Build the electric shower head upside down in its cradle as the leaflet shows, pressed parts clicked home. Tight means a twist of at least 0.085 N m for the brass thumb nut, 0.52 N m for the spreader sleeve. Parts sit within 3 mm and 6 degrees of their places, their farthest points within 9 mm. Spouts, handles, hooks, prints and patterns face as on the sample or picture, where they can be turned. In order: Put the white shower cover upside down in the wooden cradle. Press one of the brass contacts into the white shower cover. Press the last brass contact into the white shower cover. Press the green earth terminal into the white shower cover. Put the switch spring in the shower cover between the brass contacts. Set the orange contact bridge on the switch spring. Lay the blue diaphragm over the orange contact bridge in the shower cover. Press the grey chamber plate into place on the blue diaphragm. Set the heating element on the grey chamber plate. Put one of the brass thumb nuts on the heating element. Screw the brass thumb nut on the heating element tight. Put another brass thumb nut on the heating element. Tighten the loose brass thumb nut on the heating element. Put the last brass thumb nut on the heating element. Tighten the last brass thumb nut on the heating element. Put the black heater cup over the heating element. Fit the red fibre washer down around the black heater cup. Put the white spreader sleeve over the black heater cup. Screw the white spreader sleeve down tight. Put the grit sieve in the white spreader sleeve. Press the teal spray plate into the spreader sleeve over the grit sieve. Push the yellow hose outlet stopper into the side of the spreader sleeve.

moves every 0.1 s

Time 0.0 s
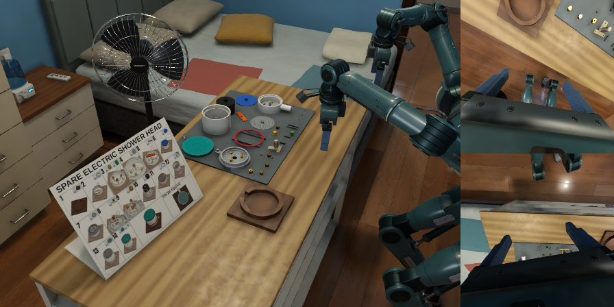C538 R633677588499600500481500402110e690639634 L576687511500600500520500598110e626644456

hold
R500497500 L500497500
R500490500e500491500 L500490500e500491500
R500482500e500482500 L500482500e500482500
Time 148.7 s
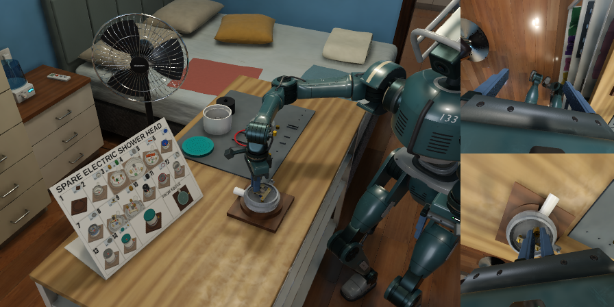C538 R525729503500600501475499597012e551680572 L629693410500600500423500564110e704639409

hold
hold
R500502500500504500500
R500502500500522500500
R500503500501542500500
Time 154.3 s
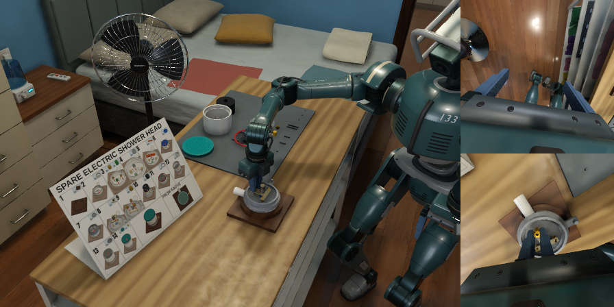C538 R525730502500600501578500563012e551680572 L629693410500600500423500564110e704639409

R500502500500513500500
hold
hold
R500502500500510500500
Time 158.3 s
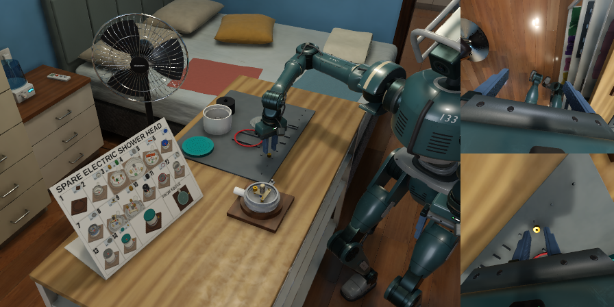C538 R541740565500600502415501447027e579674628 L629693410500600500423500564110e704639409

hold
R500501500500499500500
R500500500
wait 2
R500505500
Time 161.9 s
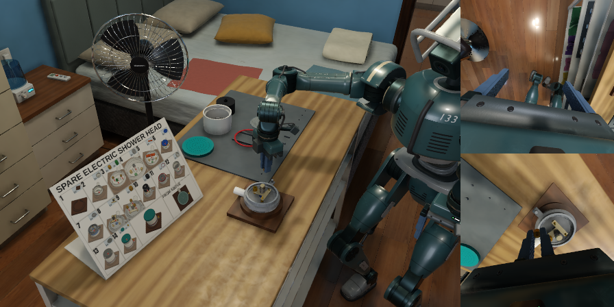C538 R533718513499600501545501411013e552676582 L629693410500600500423500564110e704639409

R495493466500472500500
R495496470500476500500
R496500475500483500500
R497504478500489500500
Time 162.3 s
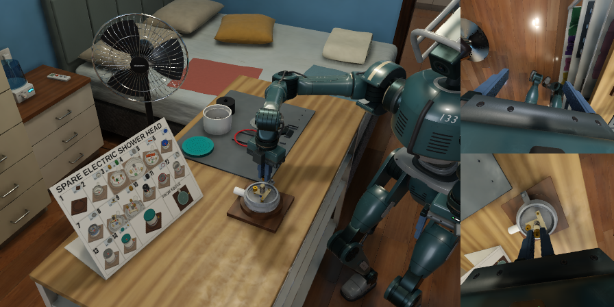C538 R531716499499600501575501434013e551674569 L629693410500600500423500564110e704639409

R498511483
R498518489500498500500
R499519495500495500500
R500516498500491500500
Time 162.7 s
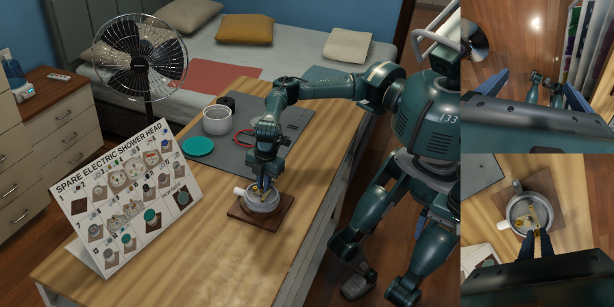C538 R530722493499600502581501442013e551676564 L629693410500600500423500564110e704639409

R500512500499491500500
R500508500500494500500
R500503500500497500500
R500501500
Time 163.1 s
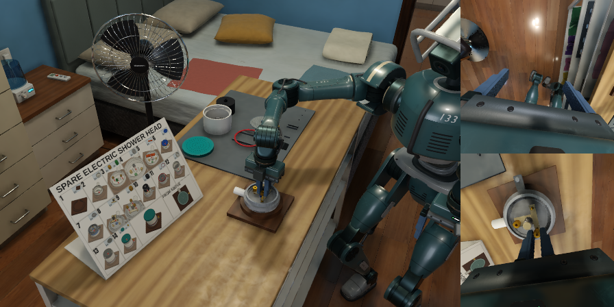C538 R530725493499600501587501450013e551678564 L629693410500600500423500564110e704639409

hold
hold
hold
R499503499
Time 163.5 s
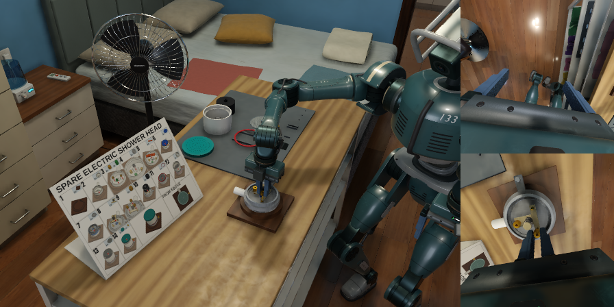C538 R530726493499600501587501450013e551678564 L629693410500600500423500564110e704639409

R499506499
R499507499
R500507500
R500507500
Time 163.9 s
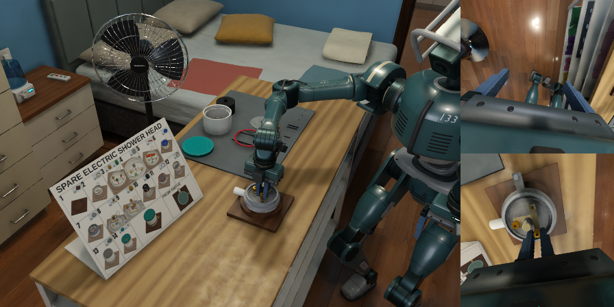C538 R530728493499600501587501450013e551679564 L629693410500600500423500564110e704639409

R500508501
R500504500
hold
hold
R500502500500511500500
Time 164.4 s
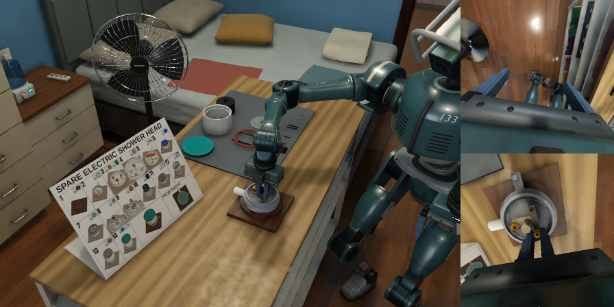C538 R530729493499600501587501450013e551679564 L629693410500600500423500564110e704639409

R500501500500521500510
R500500500500516500507
hold
R500499500500501501500
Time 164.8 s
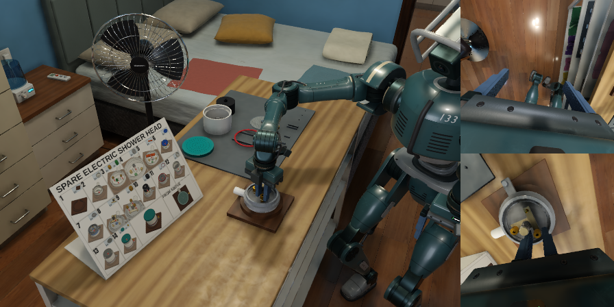C538 R530729493499600501575501434020e552680564 L629693410500600500423500564110e704639409

hold
R499499500
R499497500
R499494499
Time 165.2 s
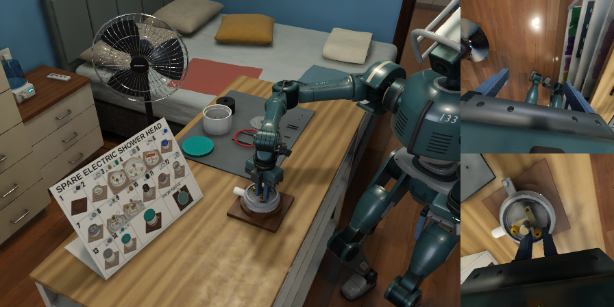C538 R530729493499600501575502434020e551679564 L629693410500600500423500564110e704639409

R500492499500500500487
R500494500
hold
hold
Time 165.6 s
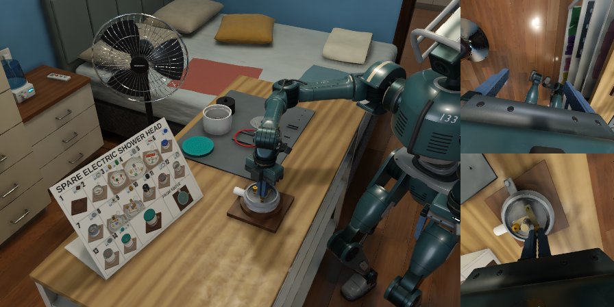C538 R530726493499600501575502434006e551678564 L629693410500600500423500564110e704639409

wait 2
R500501500
R500505500
R500507500500504500500
R500506500500524500500
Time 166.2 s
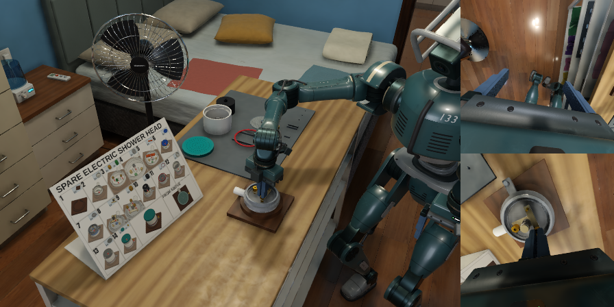C538 R530727493499600501575502433004e551679564 L629693410500600500423500564110e704639409

R500505500500545500500
R500505500500556500500
R500505500499559500500
R500505500499559501500
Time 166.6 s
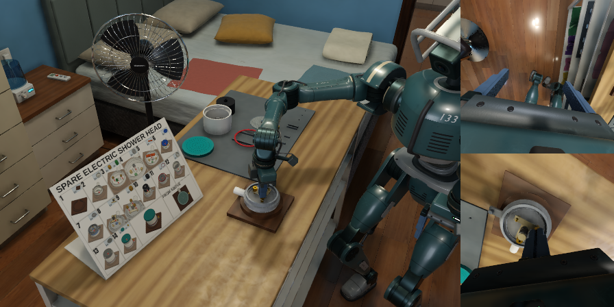C538 R530727493499600501510501400003e552680564 L629693410500600500423500564110e704639409

R500504500500559501500
R500505499500559500500
R500505499500560500500
R500505499500559500500
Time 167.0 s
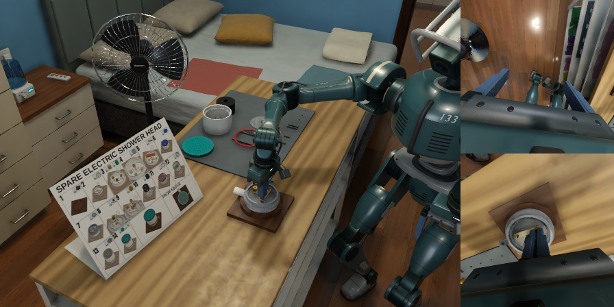C538 R530727493499600501431500427004e552681564 L629693410500600500423500564110e704639409

R500505499500559501500
R499505499500559501500
R499505499499559501500
R500505499499559501500
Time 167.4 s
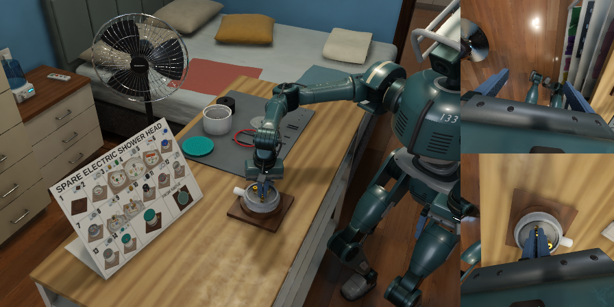C538 R530727493499600501400499503004e552682563 L629693410500600500423500564110e704639409

R500505500500559500500
R500505500500559500500
R500505499500560501500
R500504499500559501500
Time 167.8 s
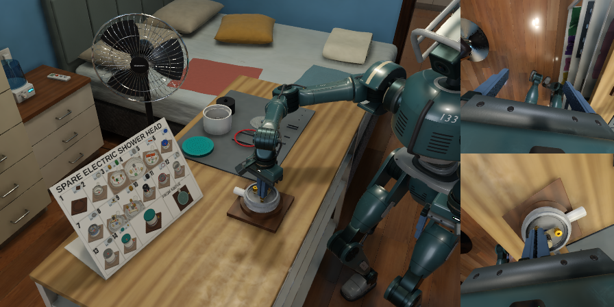C538 R530727493499600501437498578003e552684563 L629693410500600500423500564110e704639409

R500505499500559501500
R500505499499560500500e500502500
R500505499499559500500
R500504499500559501500
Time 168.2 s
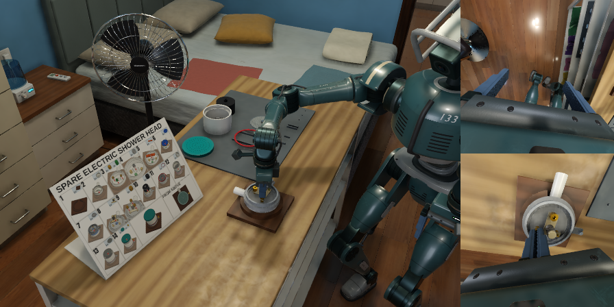C538 R530727493499600501506500600003e552684563 L629693410500600500423500564110e704639409

R500504499500559501500
R500504499500559501500
R500505499499560500500
R500505499499559500500
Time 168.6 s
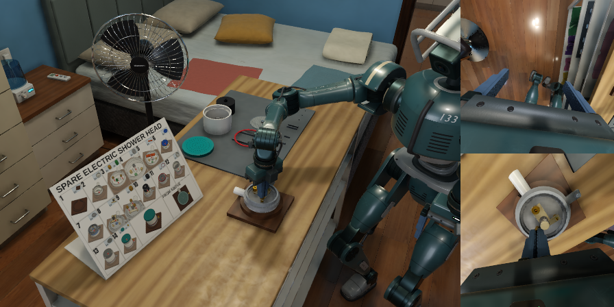C538 R530728493499600501585501552004e552686563 L629693410500600500423500564110e704639409

R500504500500555500500
R500504500500536500500
hold
hold
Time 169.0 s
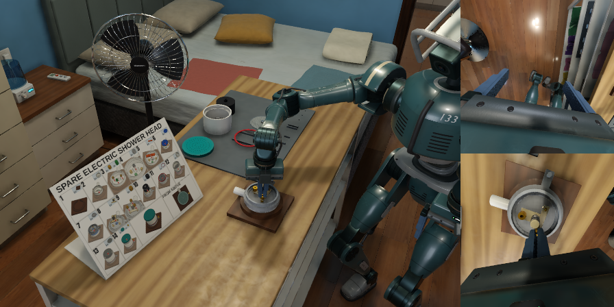C538 R530728493499600501600501502004e553687563 L629693410500600500423500564110e704639409

hold
R499501499
R499498499501496500500
R500498499500476500500
R500498500500453500500
